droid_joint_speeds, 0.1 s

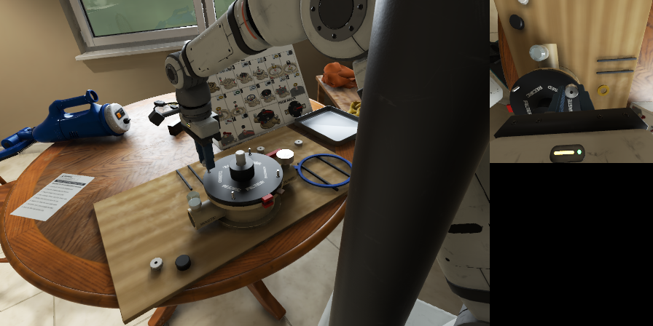R joints -78 31 84 0 65 -80, 183 575 147, -1 0 -100, 37 93 0, 26. Torso joints 355. Base. Camera -214 145 529, 64 51 -57, 56 -82 -10

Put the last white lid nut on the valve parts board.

[-0.14, -0.09, -0.18, -0.01, 0.28, 0.41, 0.87, -0.001, 0.000, 0.000, 0.00]
